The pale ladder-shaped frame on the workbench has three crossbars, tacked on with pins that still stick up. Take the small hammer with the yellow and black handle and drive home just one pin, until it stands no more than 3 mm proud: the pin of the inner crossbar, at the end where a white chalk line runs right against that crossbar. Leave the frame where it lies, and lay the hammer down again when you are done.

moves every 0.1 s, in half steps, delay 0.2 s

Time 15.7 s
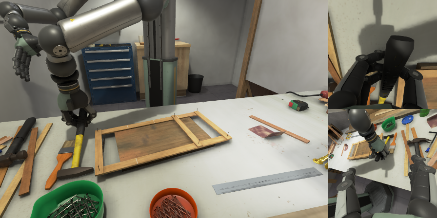C526 R384535411561557445421539452126t500425645i523574647m500574647r477574647e349492524 L421586386496599515596500527000t500516638i523511637m500502620r477521623e486487404

Lt500457498i500489514m500492531r500481525
Lt500449487i500482515m500489527r500475524
Lt500453482i500488509m500495515
Lt500460479i500492504m500502503r500492505
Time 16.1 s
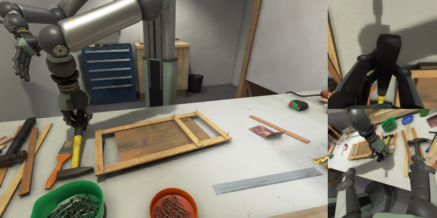C526 R384535411561557445421539452126t500425645i523574647m500574647r477574647e349492524 L421586386496599515596500527000t500501651i523498651m500488651r477501650e486487404

Lt500471484i500506499m500505500r500501500
Lt500475486i500537486m500532488r500530489
Lt500482487i500573429m500571432r500570432
Lt500494489i500549378m500553378r500550378
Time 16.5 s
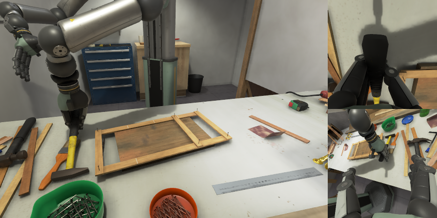C526 R384535411561557445421539452126t500425645i523574647m500574647r477574647e349492524 L421586386496599515596500527000t500493650i523484656m500482656r477485655e486487404

Lt500496487i500501376m500523367r500509371
Lt500488484m500505370r500472403
Lt500480484i500467468
Lt500476485i500466474m500484386r500467471
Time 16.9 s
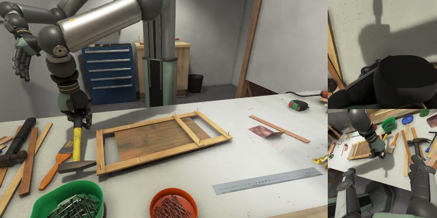C526 R384535411561557445421539452126t500425645i523574647m500574647r477574647e349492524 L421586387496599516596500527000t500525652i523537547m500518634r477537548e486487404

Lt500472485i500463474r500463471
Lt500478490i500459474m500477425r500460471
Lt500484494i500456475m500481427r500456471
L503492501t500489497i500454476m500478429r500453472
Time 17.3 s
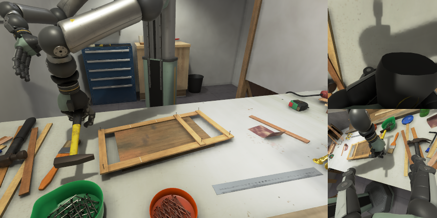C526 R384535411561557445421539452126t500425645i523574647m500574647r477574647e349492524 L421586387495599517596500527000t500514640i523537546m500526593r477537547e486487404

L503478501i500452475r500451472
L503460501t500489497i500451475m500478431
L503440501t500489496e513480479
L505434504497502502500m500486448e525478476
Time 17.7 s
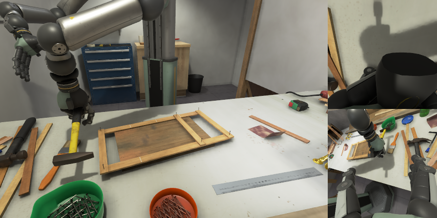C526 R384535411561557445421539452126t500425645i523574647m500574647r477574647e349492524 L421582386495599516596500527000t500510638i523537545m500519573r477537547e488487402

L516450509500508517500m500482445
L532472515501516533500t500495498
L551480518496522544500t500495498m500482449
L563478518491522550500m500483449
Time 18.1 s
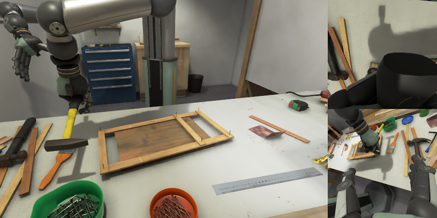C526 R383535411561557445421539452126t500425645i523574647m500574647r477574647e349492524 L424572388484597518597513521000t500508637i523538545m500519573r477537546e503487398

L576480516481520550500t500495498m500484447
L583482516471516546500t500495498m500480444
L592486515460514541500t500496498m500475441
L599490510453510534500t500496498m500469442
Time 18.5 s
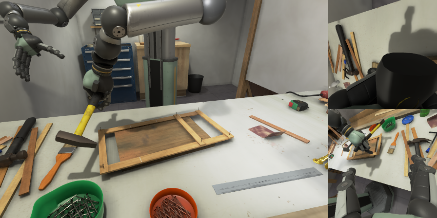C526 R384535411561557445421539452126t500425645i523574647m500574647r477574647e349492524 L436569391456589514590543506000t500507636i523538545m500519573r477537546e532490401

L605492506446508527500
L607492500442506518500t500496498m500470442
L608494499440504507500t500494498m500469442
L609496496440502500500m500468443
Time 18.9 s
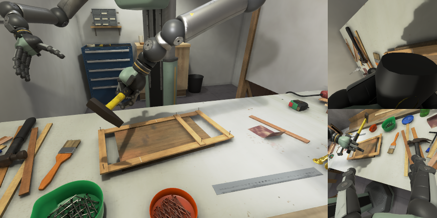C526 R384535411561557445421539452126t500425645i523574647m500574647r477574647e349492524 L460566393436576487576561478000t500507635i523538545m500519572r477537546e573477417

L609498493438500494500t500492498m500468444
R506500501502502499500 L609496493438500487500t500492498m500467445
R533504495509506489500 L608494492440500480500t500491498m500465447
R563510486518510480500 L605492491444500475500t500497498m500466446
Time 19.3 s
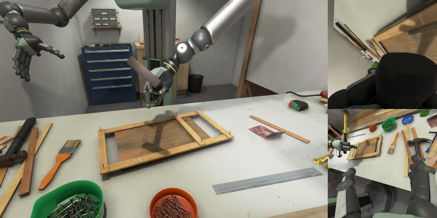C526 R384535411561558445421539453126t500425645i523574647m500574647r477574647e349492524 L484565391438567458577543453000t500505635i523538545m500518572r477537546e585466424

R591520477524512474500 L604492492446498471500t500500498m500464449
R607526473524514474500 L601492492448498470500t500501498
R615530473523514477500 L596490492450500466500m500463452
R616530472521512478500 L595488493452500462500r500451473
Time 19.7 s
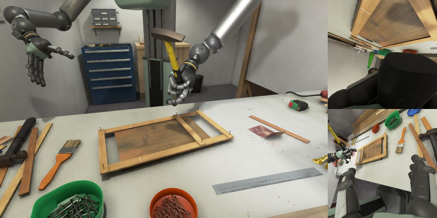C526 R403539406566555449426559467126t500425645i523574647m500574647r477574647e357499517 L506563388450557435582507443000t500505634i523538544m500517569r477537546e588463428

R615532470521512478500e589554454 L590492494454498461500t500499499m500463455
R613532471520512476500e606556457 L587498496457498459500m500463454
R616532472519512478500e606546460 L583498497459498458500m500463455
R612532469520512479500e604534461 L577498499462498458500m500463455
